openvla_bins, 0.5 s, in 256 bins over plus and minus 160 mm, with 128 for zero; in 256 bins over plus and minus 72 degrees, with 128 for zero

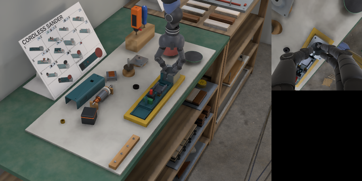R 155 -111 1808, 0 77 64, 100 1 -1, 23, tips 0 -23 177, 15 22 178, -15 22 178. Base. Camera 1158, 0 -77 -63

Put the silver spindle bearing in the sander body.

128 117 115 128 128 128 39 128 128 128 128 128 128 128 128 128 128 128 128
